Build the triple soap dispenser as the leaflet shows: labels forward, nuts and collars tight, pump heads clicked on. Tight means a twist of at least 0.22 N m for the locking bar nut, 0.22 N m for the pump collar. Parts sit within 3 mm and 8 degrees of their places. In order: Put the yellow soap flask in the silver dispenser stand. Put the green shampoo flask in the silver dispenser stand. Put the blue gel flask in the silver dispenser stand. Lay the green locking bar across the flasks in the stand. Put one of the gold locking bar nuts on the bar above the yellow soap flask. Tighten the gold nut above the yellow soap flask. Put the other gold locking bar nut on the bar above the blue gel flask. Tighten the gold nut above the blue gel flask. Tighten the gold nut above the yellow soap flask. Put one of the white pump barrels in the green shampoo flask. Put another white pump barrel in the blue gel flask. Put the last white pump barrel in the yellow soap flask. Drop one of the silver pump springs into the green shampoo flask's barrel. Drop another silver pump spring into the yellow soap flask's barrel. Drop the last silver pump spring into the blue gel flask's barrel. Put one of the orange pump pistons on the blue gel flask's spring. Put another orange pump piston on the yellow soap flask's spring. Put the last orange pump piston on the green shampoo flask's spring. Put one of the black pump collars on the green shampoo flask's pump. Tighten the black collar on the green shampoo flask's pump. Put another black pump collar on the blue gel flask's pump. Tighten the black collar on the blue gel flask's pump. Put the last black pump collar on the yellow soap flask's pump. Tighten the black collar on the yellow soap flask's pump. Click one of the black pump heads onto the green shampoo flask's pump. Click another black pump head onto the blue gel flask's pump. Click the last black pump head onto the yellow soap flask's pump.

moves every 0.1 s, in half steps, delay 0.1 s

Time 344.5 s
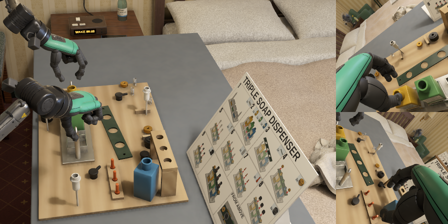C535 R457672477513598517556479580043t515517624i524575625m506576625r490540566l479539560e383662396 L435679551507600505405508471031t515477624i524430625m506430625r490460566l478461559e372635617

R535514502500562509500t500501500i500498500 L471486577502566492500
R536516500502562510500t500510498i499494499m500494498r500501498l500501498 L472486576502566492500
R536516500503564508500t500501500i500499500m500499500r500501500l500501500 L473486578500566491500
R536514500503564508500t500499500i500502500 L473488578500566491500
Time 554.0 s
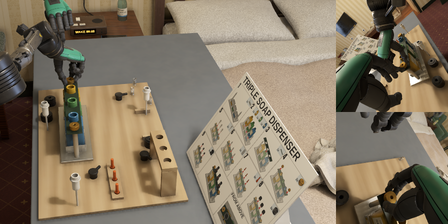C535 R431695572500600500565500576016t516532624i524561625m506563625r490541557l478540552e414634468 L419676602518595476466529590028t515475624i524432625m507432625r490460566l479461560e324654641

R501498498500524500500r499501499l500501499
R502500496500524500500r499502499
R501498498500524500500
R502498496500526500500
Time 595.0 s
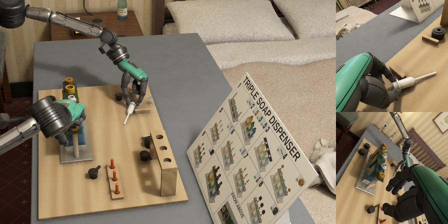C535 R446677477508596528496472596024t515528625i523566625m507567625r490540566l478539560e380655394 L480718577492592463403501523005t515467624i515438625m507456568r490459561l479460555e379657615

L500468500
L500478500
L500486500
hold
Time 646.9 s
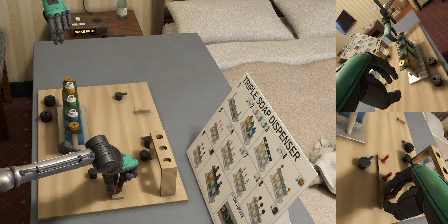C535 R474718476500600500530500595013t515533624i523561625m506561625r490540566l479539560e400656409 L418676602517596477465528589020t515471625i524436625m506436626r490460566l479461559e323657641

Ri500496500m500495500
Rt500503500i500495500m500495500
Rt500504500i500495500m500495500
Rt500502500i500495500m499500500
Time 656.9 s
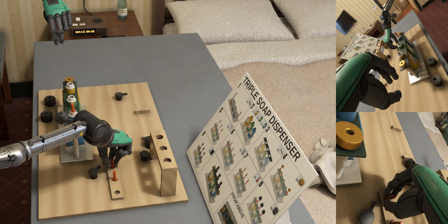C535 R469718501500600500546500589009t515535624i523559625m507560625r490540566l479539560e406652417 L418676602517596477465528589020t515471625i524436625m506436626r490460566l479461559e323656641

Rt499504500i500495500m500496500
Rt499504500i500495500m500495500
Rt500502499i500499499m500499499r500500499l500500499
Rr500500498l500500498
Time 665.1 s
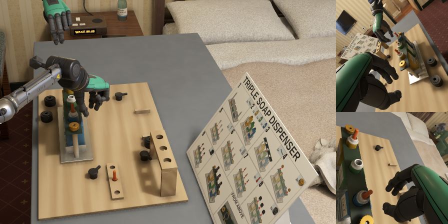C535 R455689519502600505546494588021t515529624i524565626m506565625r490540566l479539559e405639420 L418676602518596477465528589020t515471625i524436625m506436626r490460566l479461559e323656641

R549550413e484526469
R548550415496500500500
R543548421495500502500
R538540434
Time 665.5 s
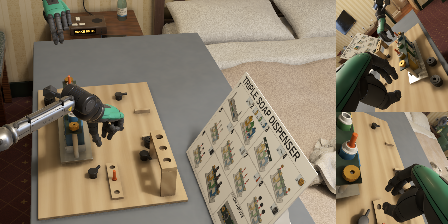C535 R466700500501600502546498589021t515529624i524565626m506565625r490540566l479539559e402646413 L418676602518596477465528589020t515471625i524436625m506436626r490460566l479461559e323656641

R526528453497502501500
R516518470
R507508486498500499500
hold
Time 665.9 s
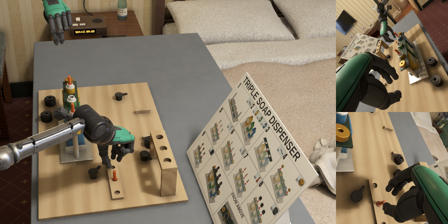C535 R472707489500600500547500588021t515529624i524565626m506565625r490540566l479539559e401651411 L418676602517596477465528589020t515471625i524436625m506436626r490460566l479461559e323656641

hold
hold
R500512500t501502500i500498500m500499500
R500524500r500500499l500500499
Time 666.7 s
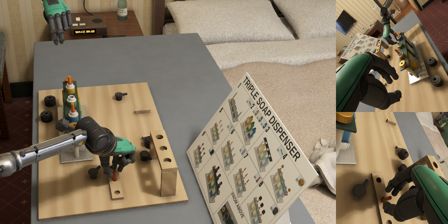C535 R472715489500600500546500589018t515531624i524563626m506564625r490540566l479539560e402653411 L418676602517596477465528589020t515471625i524436625m506436626r490460566l479461559e323656641

R500510500
hold
hold
Rt500502500i500497500m500497500
Rt500504500i500495500m500495500
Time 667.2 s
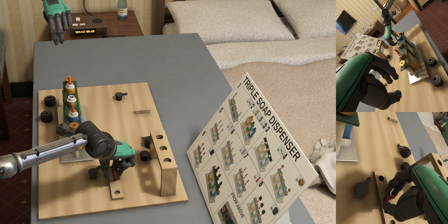C535 R472717489500600500546500589017t515531624i524563626m506563625r490540566l479539560e402653412 L418676602517596477465528589020t515471625i524436625m506436626r490460566l479461559e323656641

Ri500494500
Rt499504500i500494500m500495500
Rt499503500i500494500m500495500
Rt500504500i500494500m500495500
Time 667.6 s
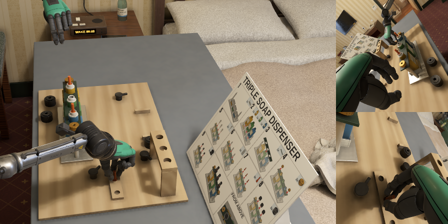C535 R472717489500600500546500589006t515535624i524556626m506557625r490540566l479539560e402653412 L418676602517596477465528589020t515471625i524436625m506436626r490460566l479461559e323656641

Rt500504500m500495500
Rt500502500m500498500
Ri499498499m500499499r500500499l500500499
R498500499r500500498l500500498
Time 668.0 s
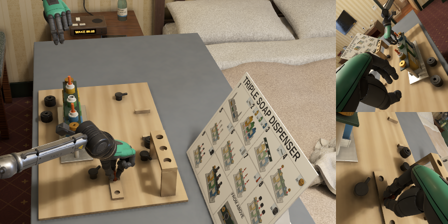C535 R472717489500600500546500589000t515537625i524551626m506554626r490540566l479539560e402653412 L418676602518596477465528589020t515471625i524436625m506436626r490460566l479461559e323656641

Rt500504499i500498499m500497499
Rr500500498l501500498
hold
hold
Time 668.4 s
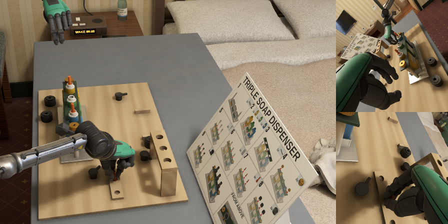C535 R472717489500600500546500589000t515538625i524549625m506554626r490540564l479539557e402653412 L418676602517596477465528589020t515471625i524436625m506436626r490460566l479461559e323656641

hold
hold
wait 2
R499488502
R497476505
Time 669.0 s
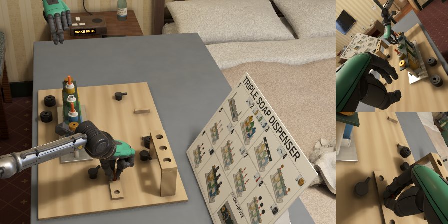C535 R472717489500600500547500589000t515538625i524549625m506554626r490540563l479539557e402653412 L418676602517596477465528589020t515471625i524436625m506436626r490460566l479461559e323656641

R489460517
R477448531
R465438550
R458434564e504462513
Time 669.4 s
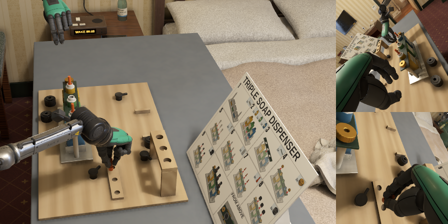C535 R469708494501600500547500588000t515538625i524549625m506554626r490540563l479539557e402650412 L418676602517596477465528589020t515471625i524436625m506436626r490460566l479461559e323656641

R453432575
R449434577
R446436578
R447436581e512458538
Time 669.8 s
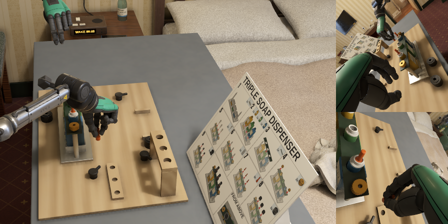C535 R459694509501600500547500588000t515538625i524549625m506554626r490540563l479539557e403643416 L418676602517596477465528589020t515471625i524436625m506436626r490460566l479461559e323656641

R446442583e511452544
R446448583
R444460583
R444474582
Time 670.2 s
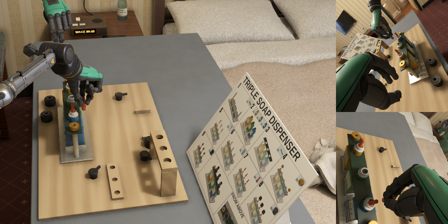C535 R448682527501600500547500588000t515538625i524549625m506554626r490540563l479539557e406634425 L418676602518596477465528589020t515471625i524436625m506436626r490460566l479461559e323656641

R452492572e507468551
R464504558e505476543
R477512536
R489510517
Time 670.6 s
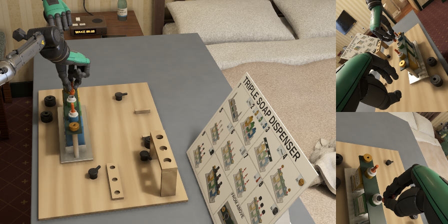C535 R438681541501600500546500589000t515538625i524549625m506554626r490540563l479539557e408627436 L418676602517596477465528589020t515471625i524436625m506436626r490460566l479461559e323656641

R495506504
R497502501
hold
hold
R500504496502500496500
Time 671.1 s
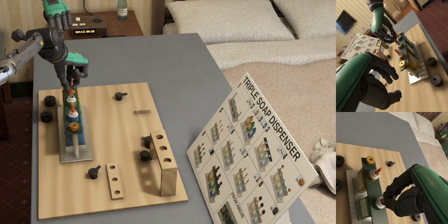C535 R437682542500600500547500589000t515538625i524549625m506554626r490540563l479539557e408627438 L418676602518596477465528589020t515471625i524436625m506436626r490460566l479461559e323657641

R499508493505500496500
hold
R501502498
R500500500
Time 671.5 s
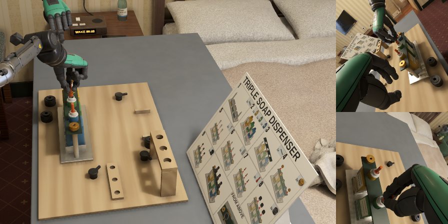C535 R437684542502600502547497588000t515538625i524549625m506554626r490540563l479539557e408628436 L418676602517596477465528589020t515471625i524436625m506436626r490460566l479461559e323657641

hold
hold
R501504498
R501508498
R500510500
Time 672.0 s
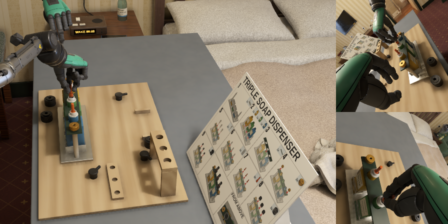C535 R437684542502600502546497589000t515538625i524549625m506554626r490540563l479539557e408628436 L418676602518596477465528589020t515471625i524436625m506436626r490460566l479461559e323657641

R500510500
R500512500
R498512499
hold
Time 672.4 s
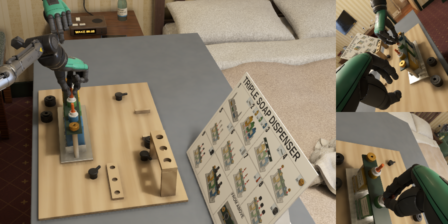C535 R438686542502600502546497588000t515538625i524549625m506554626r490540563l479539557e409629436 L418676602517596477465528589020t515471625i524436625m506436626r490460566l479461559e323657641

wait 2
Rt500502499m500498499
Rt500501500i500499500m500499500
Rt500499500i500501500m500501500
Rt500498500i500502500m500502500
Rt500497500i500503500m500503500
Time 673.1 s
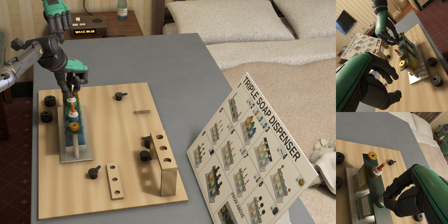C535 R437687542502600502546497589000t515537625i524549625m506554626r490540563l479539557e409629436 L418676602517596477465528589020t515471625i524436625m506436626r490460566l479461559e323657641

Rt500497500i500504500m500503500
Rt500494500i500511500m500508499r500500501l500500501
Rt500496500m500506500r500500502l500500502
Rt500498500m500504500
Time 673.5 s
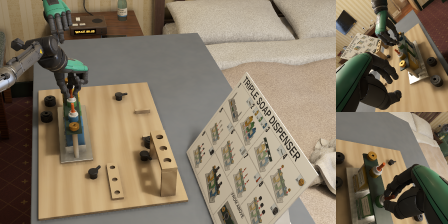C535 R437687541502600502546497589009t515533625i524555625m506559626r490540563l479539557e409629436 L418676602517596477465528589020t515471625i524436625m506436626r490460566l479461559e323657641

Rm500501500
Rr500500501l500500501
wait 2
R500488500t500495500i500506501m500505500
R500476500t500489500i500511501m500511500
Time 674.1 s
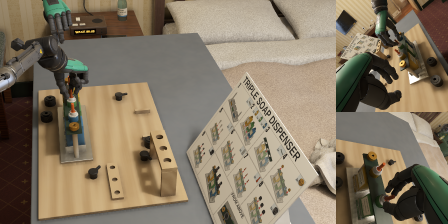C535 R437687541502600502546497589016t515531625i524562625m506563626r490540566l479539560e409629436 L418676602517596477465528589020t515471625i524436625m506436626r490460566l479461559e323657641

R494466504498494499500t500485500i500516500m500515500
R485460508498486499500t500488500
R473464518500472500500e503498508
R462478525499460502500
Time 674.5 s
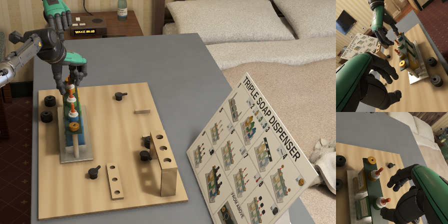C535 R436681542503600501542498591045t515517625i524577625m506577626r490540566l479539560e408628437 L418676602517596477465528589020t515471625i524436625m506436626r490460566l479461559e323657641

R451504533499450502500
R448532536499444502500
R448558536499444502500
R451576533499448502500e527548539
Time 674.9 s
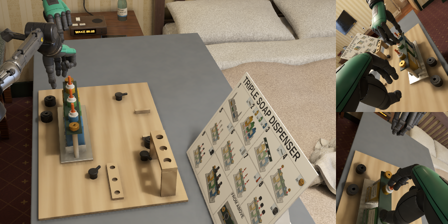C535 R427681549502600501509499600049t515515625i524579625m506579626r490540566l479539560e412633441 L418676602518596477465528589020t515471625i524436625m506436626r490460566l479461559e323656641

R453586530499452502500
R459588528499458502500
R468580522500466500500
R477568513500476500500e510538528
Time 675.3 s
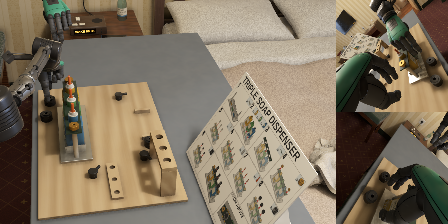C535 R417699555500600500474500596049t515515625i524579625m506579626r490540566l479539560e418645450 L418676602518596477465528589020t515471625i524436625m506436626r490460566l479461559e323657641

R487548507500488500500
R494530504500496500500
R498514499
hold
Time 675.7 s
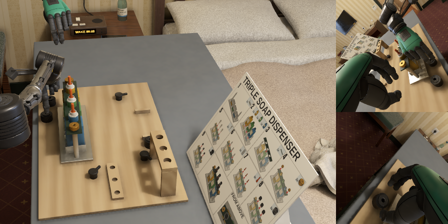C535 R414710558500600500462500593049t515515625i524579625m506579626r490540566l479539560e419651454 L418676602518596477465528589020t515471625i524436625m506436626r490460566l479461559e323656641

R500500500500500500500
hold
Rt500502500i500498500m500499500
R500508500
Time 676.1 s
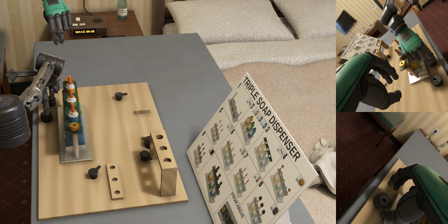C535 R414710558500600500462500593049t515515625i524579625m506579626r490540566l479539560e419651454 L418676602517596477465528589020t515471625i524436625m506436626r490460566l479461559e323656641

R501520498t500501500
R501532498
R500536500
R500530500
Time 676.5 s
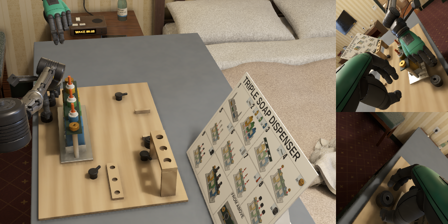C535 R414715557500600500462500593047t515516625i524577625m506578626r490540566l479539560e420653454 L418676602517596477465528589020t515471625i524436625m506436626r490460566l479461559e323656641

R500520500
R500508500
hold
hold
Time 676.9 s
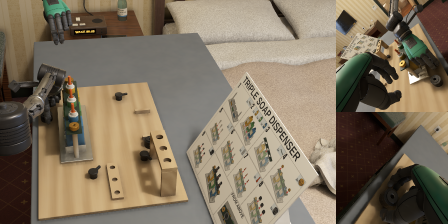C535 R414719558500600500462500593047t515516625i524577625m506578626r490540566l479539560e420655455 L418676602518596477465528589020t515471625i524436625m506436626r490460566l479461559e323656641

Rt500505500i500495500m500495500
hold
Rt500505500i500495500m500494500
Rt500505500i500496500m500494500
Rt500505500i500496500m500494500
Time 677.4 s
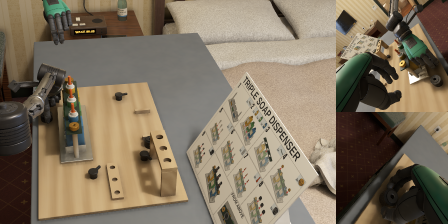C535 R414719558500600500462500593036t515521625i524572625m506572626r490540566l479539560e420655455 L418676602517596477465528589020t515471625i524436625m506436626r490460566l479461559e323656641

Rt500505500i500496500m500494500
Rt500500499i500496500m500500499
Rt500502499i499500500m500498499
Rt500507499i500499500m500496499
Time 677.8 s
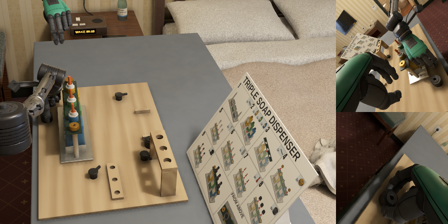C535 R414719558500600500462500593031t515522625i524568625m506569626r490540566l479539560e420655455 L418676602518596477465528589020t515471625i524436625m506436626r490460566l479461559e323656641

Rt500512498i500497499m500494499r500500497l500500498
Rt501514497i500495499m500493498l501500497
Rr500500497
Ri499495499m500492497r500500497l501501497
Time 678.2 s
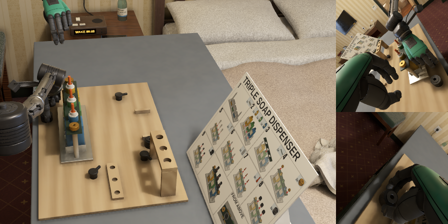C535 R414719558500600500462500593028t515525624i524568625m506568626r490540563l479539557e420655454 L418676602517596477465528589020t515471625i524436625m506436626r490460566l479461559e323656641

Rr500500497
Rr500500497l500500498
Rr500500497l500500498
hold
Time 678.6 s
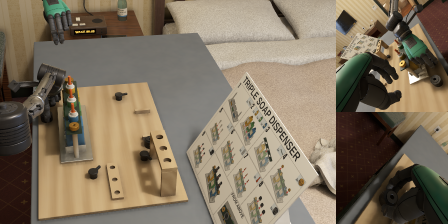C535 R414719558500600500462500593028t516525624i524568625m506568626r491540560l479540554e420655454 L418676602517596477465528589020t515471625i524436625m506436626r490460566l479461559e323656641

R500496500m500493498r499501498l500501498
R500486500
R501470498500498500500e498482499
R504452497500496500500r500501499l500501499e497476496
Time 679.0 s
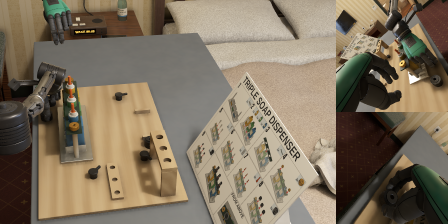C535 R414717558500600500462500593028t516525624i524568625m506569626r490541558l479541552e420655454 L418676602517596477465528589020t515471625i524436625m506436626r490460566l479461559e323656641

R510434494500492500500e496478494
R518422487500484500500e497482496
R531414480500476500500t500508499i500498500m500494498r500501499e497484496
R539414473500468500500t500509498i499497499m500493497e499492502
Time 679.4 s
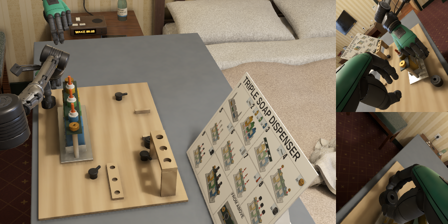C535 R417703556500600500454500589027t516526624i524567625m506568626r490541557l478542552e419650453 L418676602518596477465528589020t515471625i524436625m506436626r490460566l479461559e323656641

R545412469500462500500t500510498r500501499l500500499e499490511
R549414467499458502500t500512498i499496499m499492498e499484524
R551422466497456501500t500512497
R554436465498456499500
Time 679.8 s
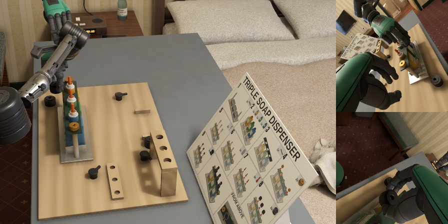C535 R427685549500600500432500573027t516525625i523567625m506568626r490542556l478542551e419648455 L418676602517596477465528589020t515471625i524436625m506436626r490460566l479461559e323656641

R550456467498458499500
R542476470498464499500
R530492477497474501500
R518504487498484499500
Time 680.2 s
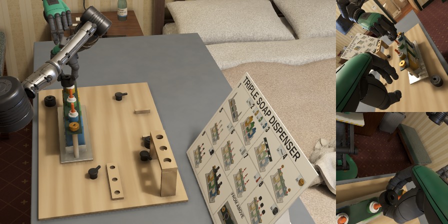C535 R436676542500600500414500551027t516526624i523567625m506568626r490542556l478542551e419646463 L418676602518596477465528589020t515471625i524436625m506436626r490460566l479461559e323657641

R507508495498492499500
Rt499507498i500498499m500494497
hold
R500500500m500494498
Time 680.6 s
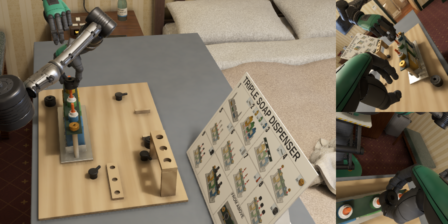C535 R438678541500600499411501546028t515525624i523567625m506568626r490542556l478542551e419647465 L418676602517596477465528589020t515471625i524436625m506436626r490460566l479461559e323657641

Rt500509499
R500506500502500501500
R498514499504500502500
R498524499504500505500e503510490
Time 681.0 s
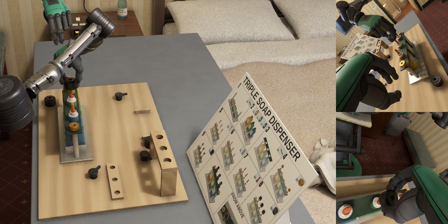C535 R438679541500600500411500546028t515525625i524567625m506568626r490542556l478542551e419647465 L418676602518596477465528589020t515471625i524436625m506436626r490460566l479461559e323657641

R499528497
R498524499502500501500
hold
R500502500
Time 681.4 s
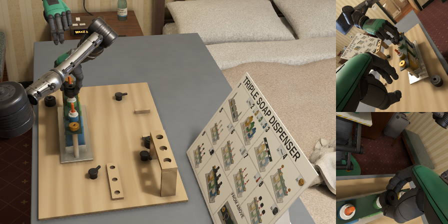C535 R438684541498600502411498546028t515525625i524567625m506568626r490542556l478542551e419649463 L418676602517596477465528589020t515471625i524436625m506436626r490460566l479461559e323657641

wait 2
R500502500
R500506500
R500508500
R498510499
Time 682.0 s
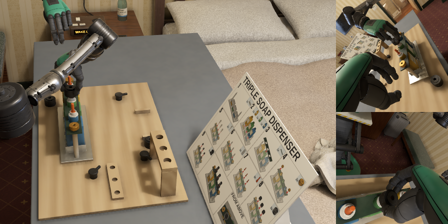C535 R438684541498600502411498546028t515525625i524567625m506568626r490542556l478542551e419650463 L418676602517596477465528589020t515471625i524436625m506436626r490460566l479461559e323657641

R498510499
R498510499
R500508500
R500508500
